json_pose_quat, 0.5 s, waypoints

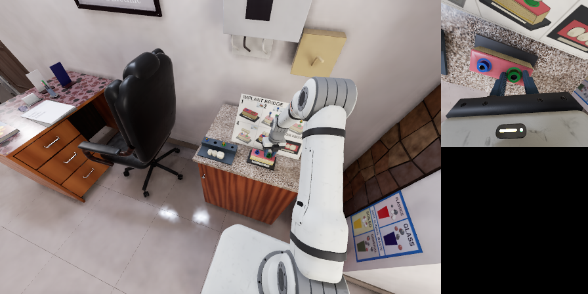R 610 123 75, -1 0 -100, 41 -91 0, 34. Base. Camera -5 178 814, 59 23 -77, 36 -93 0
{"arm": {"position": [0.610, 0.123, 0.075], "rotation": [0.002, -0.977, -0.212, 0.002], "gripper": 0.034}, "base": [0.000, 0.000, 0.000]}

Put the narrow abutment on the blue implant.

{"arm": {"position": [0.608, 0.184, 0.103], "rotation": [0.005, -0.969, -0.245, -0.019], "gripper": 0.029}}
